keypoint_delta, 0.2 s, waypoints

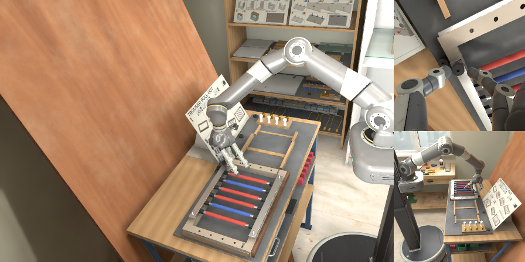R -10 1109 1316, 3 100 -4, 59 -5 -81, 30, tips 0 -28 176, 30 125 157, 0 25 178, -30 125 157. Base. Camera 2060, -7 58 81, 99 12 0

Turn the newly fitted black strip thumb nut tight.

R498503500498500484510501521t500504500i500500500m500497500r500500500
